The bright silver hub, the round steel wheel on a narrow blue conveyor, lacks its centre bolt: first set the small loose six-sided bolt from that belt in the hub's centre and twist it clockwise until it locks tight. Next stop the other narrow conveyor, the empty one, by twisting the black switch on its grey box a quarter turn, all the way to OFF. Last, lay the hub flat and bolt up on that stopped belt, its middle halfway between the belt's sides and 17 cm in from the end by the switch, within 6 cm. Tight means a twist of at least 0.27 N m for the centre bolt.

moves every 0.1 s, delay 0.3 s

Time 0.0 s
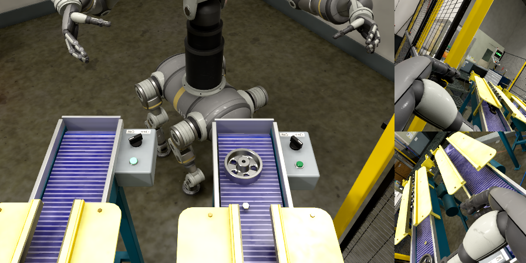C548 R438622433588524459453534419081t513490603i518589604m503590605r489590602l476588586e414651534 L605639459425519436442528576080t513510603i518411604m503411605r489410602l476412586e597667573

hold
R500504499 L500505500
R501512499501500501500e502507500 L500514499501500501500e503510501
R501519498e504513501 L501523499e507519502
R502523498e507515503 L502527498e508523502
R501522499e509515504 L501522499e508522502
R499517502e508513504 L499514502e510520502
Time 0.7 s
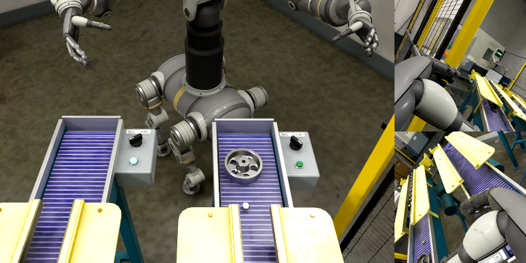C548 R438627432588526460453534419081t513490603i518589604m503590605r489590602l476588586e415654534 L605646459425519436441526577080t513510603i518411604m503411605r489410602l476412586e598671573

R498510502499500499500e505507504 L499505501499500499500e510513503
R499502502e502502504 L499498501e507503502
Re500499502
hold
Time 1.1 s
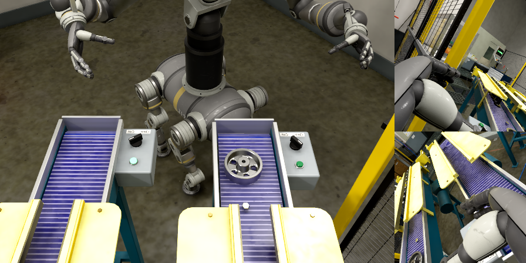C548 R438634432588526460453534419081t513490603i518589604m503590605r489590602l476588586e418659535 L605653459425519436441527576080t513510603i518411604m503411605r489410602l476412586e601678574

R501501499500500500500
hold
hold
Ri499500500m500490501r500495501l500499500 L500500500
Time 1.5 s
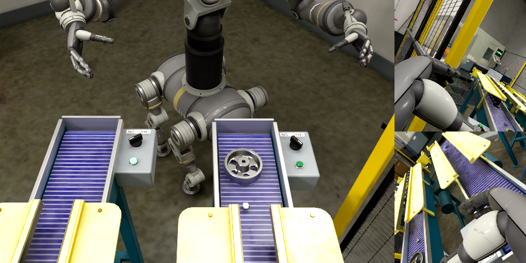C548 R438634433588525459453534419081t513490603i518589604m503590605r489590602l476588586e419659536 L605652459426519436442528576080t513510603i518411604m503411605r489410602l476412586e603679575

Ri497500500m500463490r500472498l501485506
Ri496500500m501451470r501448478l504459500
Ri496500500m502463462r502453460l506447479
Rm502483470r501474458l504463462
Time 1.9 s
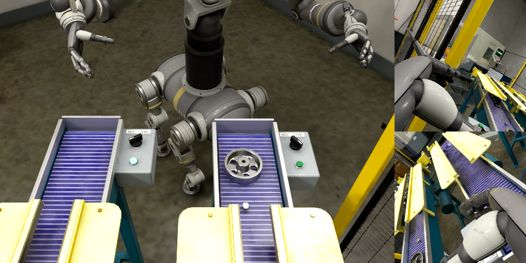C548 R438634433588524459453534419080t513490603i517589604m503575605r489581603l477584588e419659536 L605652459425519436442528576080t513510603i518411604m503411605r489410602l476412586e603679575

Rm501496487r501493477l501486466
Rm500498494r500499493l501499484
Rm500499496r500500496l501500495
R501501498500499501500t500503501i500497501l501500497
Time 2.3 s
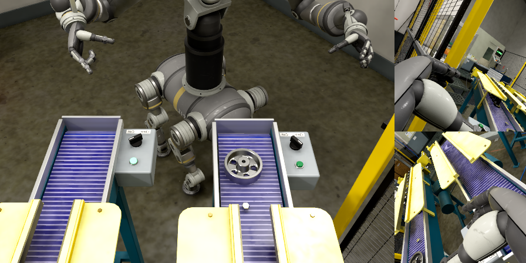C548 R438634433588524459453534419061t513490603i513588604m505538567r491534562l482532561e419659536 L605652459425519436442528576080t513510603i518411604m503411605r489410602l476412586e603679575

R505501496499498502500t500506501i500493501
R512502491499496505500t500509501i500490501
R521503485498493508500t500511501i500490500
R528504480497491510500t500511500
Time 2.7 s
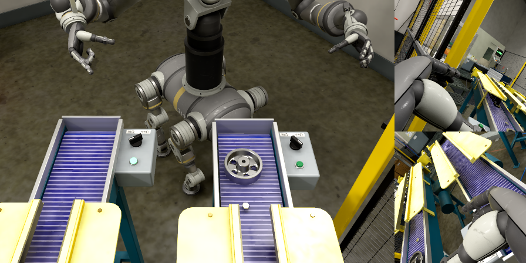C548 R439634432588525460454533418056t513492604i513584605m505536563r491533556l482532551e418659535 L605652459425519436442528576080t513510603i518411604m503411605r489410602l476412586e603679575

R533504476497489513500t500511500i500494499
R536504474496488514500t500510500i500492500
R537505474496488514500t500510500i500490500
R536505474496488514500t500509500i500490500
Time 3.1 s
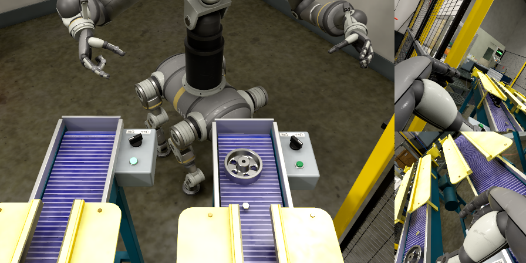C548 R451636424588538471461523411037t513505605i513573605m505536562r491533556l482532550e413657525 L605652459425519436442528576080t513510603i518411604m503411605r489410602l476412586e603679575

R536504474496488514500t500503500i500495500
R537504474496489514500t500502500i500497500
R538504474496489514500i500498500
R538505474496488514500t500508498i501490498m500500499r500501499l500500499e494468451
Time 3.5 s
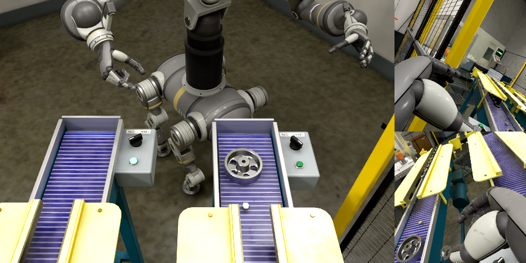C548 R465639415583552483473511404022t513515605i513563606m505536562r491533556l482532550e409653512 L605652459426519436441528576080t513510603i518411604m503411605r489410602l476412586e603679575

R537505474496488514500t500502500i500499500m500501500l500501500
R537505475496488515500
R537504475496488515500m500500501
R538505475496488514500
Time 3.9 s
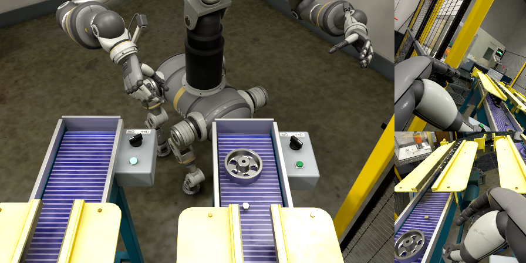C548 R481641403572569493490501401015t513519604i513556605m505536562r492534555l482533550e405642491 L605652459426519436441528576080t513510603i518411604m503411605r489410602l476412586e603679575

R538505475496488514500l500499500
R538504474496488514500
R538504474496488514500
R538505475496488514500e544446461
